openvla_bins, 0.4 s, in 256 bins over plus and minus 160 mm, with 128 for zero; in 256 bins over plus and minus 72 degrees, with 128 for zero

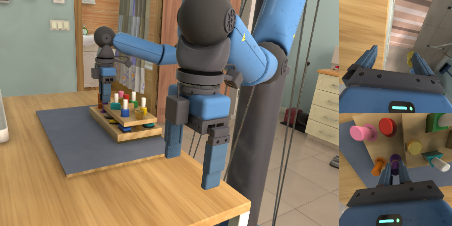R -244 -56 1072, -7 94 32, 52 31 -80, 21. L 34 82 458, -7 94 32, 53 31 -79, 94. Base. Camera 409, 7 -94 -32

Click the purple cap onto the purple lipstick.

128 133 130 128 128 128 36 128 128 128 128 128 128 255 128 128 128
